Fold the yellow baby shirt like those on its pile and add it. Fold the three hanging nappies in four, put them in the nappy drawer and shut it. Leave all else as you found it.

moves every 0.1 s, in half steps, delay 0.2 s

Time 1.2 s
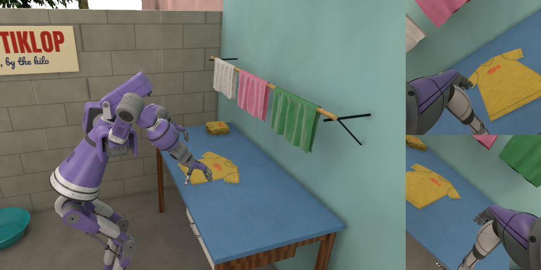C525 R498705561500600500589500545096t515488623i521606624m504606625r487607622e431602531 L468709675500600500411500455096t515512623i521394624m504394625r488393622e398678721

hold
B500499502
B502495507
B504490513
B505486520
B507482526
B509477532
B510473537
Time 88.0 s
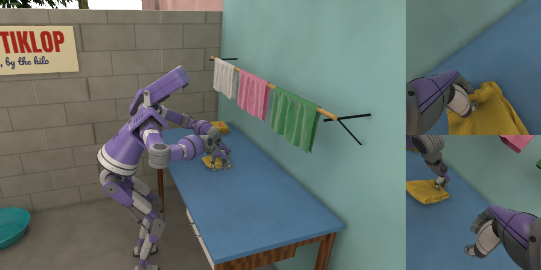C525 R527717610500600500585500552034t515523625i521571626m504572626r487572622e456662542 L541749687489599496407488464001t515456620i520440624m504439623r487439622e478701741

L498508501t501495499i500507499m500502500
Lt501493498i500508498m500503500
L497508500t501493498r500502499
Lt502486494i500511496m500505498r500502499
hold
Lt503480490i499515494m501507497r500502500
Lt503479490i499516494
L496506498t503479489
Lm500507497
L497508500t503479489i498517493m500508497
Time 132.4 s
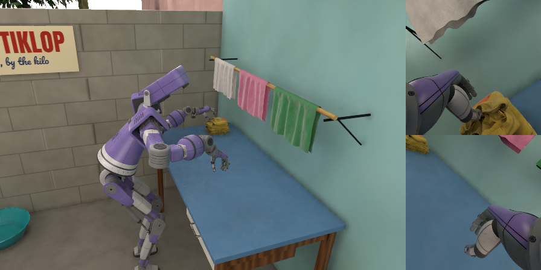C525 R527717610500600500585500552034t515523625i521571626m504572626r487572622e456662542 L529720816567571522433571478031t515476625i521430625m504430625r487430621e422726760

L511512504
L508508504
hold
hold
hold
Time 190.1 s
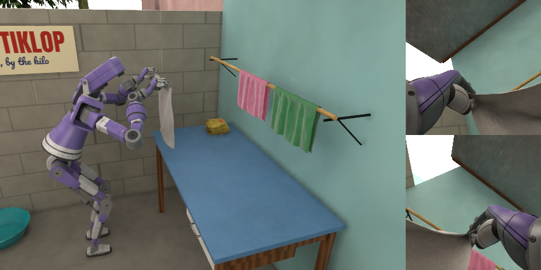C525 R448630717593517533516401506000t517547622i524555625m505554624r488551622e407687636 L423630787593517533484598494000t515452621i521444625m504444624r488448622e342689823

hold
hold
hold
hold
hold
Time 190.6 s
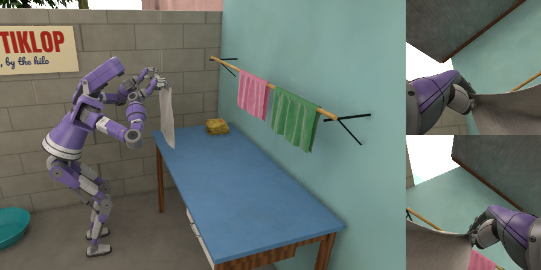C525 R448630717593517533516401506000t517547622i524555625m505554624r488551622e407687636 L423630787593517533484598494000t515452621i521444625m504444624r488448622e342689823

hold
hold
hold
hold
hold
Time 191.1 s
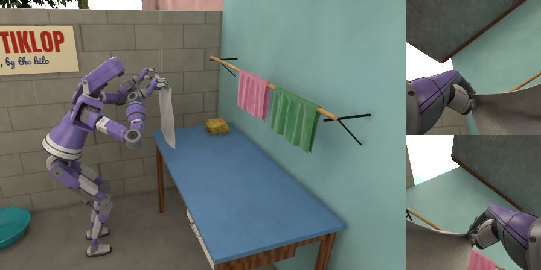C525 R448630717593517533516401506000t517547622i524555625m505554624r488551622e407687636 L423630787593517533484598494000t515452621i521444625m504444624r488448622e342689823

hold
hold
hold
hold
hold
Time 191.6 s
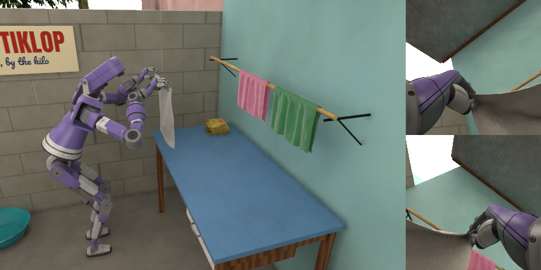C525 R448630717593517533516401506000t517547622i524555625m505554624r488551622e407687636 L423630787593517533484598494000t515452621i521444625m504444624r488448622e342689823

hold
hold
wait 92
R500500500498498504500 L500500500498502504500
R499498498496498508500 L499498498498502507500
R498496497495496514500 L496496498495504514500
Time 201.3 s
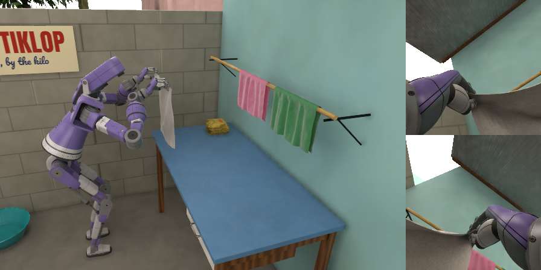C525 R448630717593518533517402506000t517547622i524555625m505554624r488551622e407687636 L423630787593518533483598494000t515452621i521444625m504444624r488448622e342689823

R498496497492494519500 L496496498495508519500
R496496495490492523500 L497496500494510525500
R496496495488490527500 L497496500492510529500
R497496492488490527500 L496496498492510529500
R497496492488492527500 L495496496492510529500
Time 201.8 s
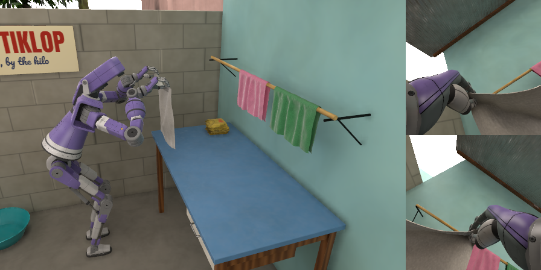C525 R447630717588532536529405512000t517547622i524555625m505554624r488551622e408681635 L422630786591532527469595492000t515452620i521444625m504444624r488448622e342683825

R494496495488492527500 L495496496492508526500
R492496496488492524500e503462498 L495496496494508525500
R491496495489494521500m500492496 L491496495496508524500
R490498493490494520500 L486498495494506522500
R485500494489494519500 L484500495496506521500
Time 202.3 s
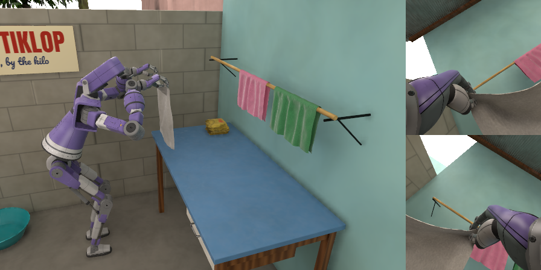C525 R445630715573558537551418527000t517548622i524555625m505555624r488551622e410670634 L421630785580558516443582489000t515451620i521443625m504444625r488448622e344672826

R481500492489494519500 L482500493496506521500m501508496
R477500493489494519500 L478500492496506521500r500501500
R475502491489494519500 L475502491497506522500
R475504491489494519500 L474504492499506521500
R474504490489494519500 L474504492497504520500
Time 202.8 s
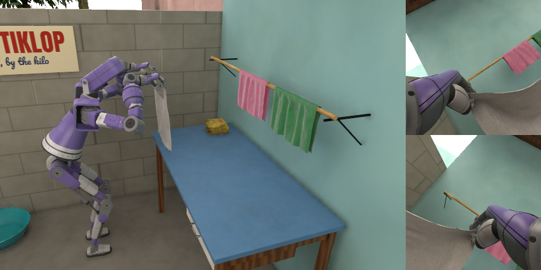C525 R439630713559573534563432537000t517548621i524555625m504554624r488551622e410664634 L415630783568573509428569490000t515451620i521443625m504444625r488449622e346665826

R474504492489494516500 L474504492497504520500e498476501
R475506491491496515500 L475506491498504517500e496476501
R477508493493496513500 L477508493498504514500e494484502
R481508495495498509500 L480508493499504511500e491488505
R485508494495498506500e495490491 L484508495499502508500e485486507
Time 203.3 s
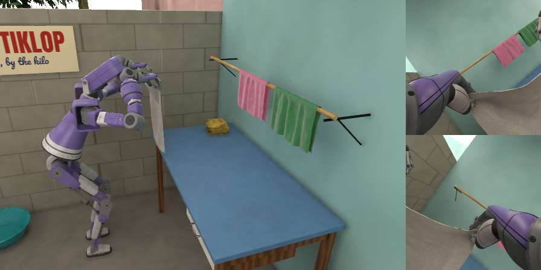C525 R432632711547583530569444545000t517548621i524555625m504554624r488551622e410660635 L408632781556583505417556492000t515451620i521443625m504444625r488449622e345661826

R488510494e491490482 L489510496499502506500e483492508
R490512497e490492480 L492512496e486498505
R493518498500500503500e491500482 L493518498
R496522498e491506482 L494522499
R496526498e493514485 L496524498
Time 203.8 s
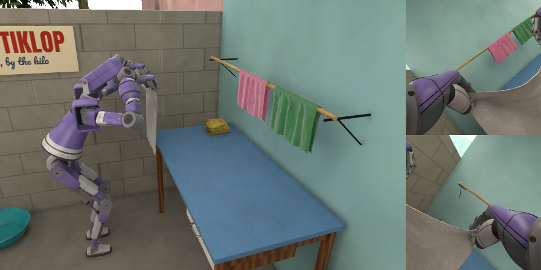C525 R428635709542586528571449548000t517548621i524555625m504554624r488551622e409658632 L404635779550586503414550494000t515451620i521443625m504444625r488449622e342659827

R496530498 L496528498
R496530498 L496530498
R497532500 L497532500
R497532500 L497534500
R497530500 L499532498
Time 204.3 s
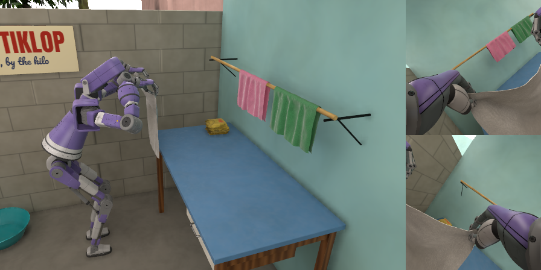C525 R427642709541587528572450548000t517548621i524555625m504554624r488551622e407661628 L403642779550586503414550494000t515451620i521443625m504444625r488449622e339663829

R500528500 L500530500
R503528500 L501528502
R507528502500500497500 L505526504500498500500
R512528503 L512526503502498499500
R518526507503502498500 L519526505500498497500
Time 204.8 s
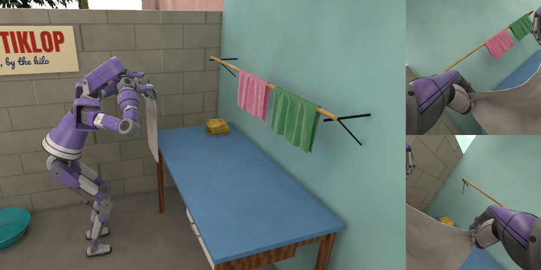C525 R427651709541587528572450548000t517548621i524555625m504554624r488551622e405667624 L403651779550586503414551494000t515451620i521443625m504444625r488449622e334669831

R525526509504502495500 L525526509501498494500
R529526511504502495500e498530504 L529526511499498493500e496534498
R533526513504504495500 L533526513501496492500e501536494
R538528513504504492500 L538528513501496492500
R541526514504504492500 L541526514501496492500
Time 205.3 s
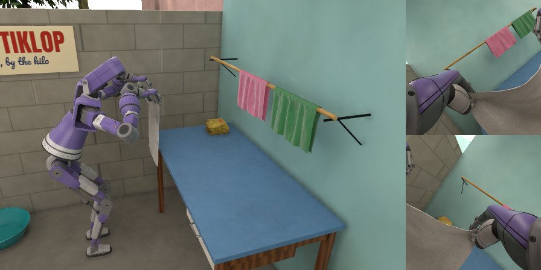C525 R433658711545584530571446546000t517548621i524555625m504554624r488551622e404674624 L409658781554584505416554492000t515451620i521443625m504444625r488449622e333677830

R541526514504504492500 L542526515501496492500
R542524515505504491500 L542524515501496489500
R545526516505506491500 L545526516501496489500
R545526516505506491500 L545524516501494489500
R543524517505504491500 L545524516503494490500
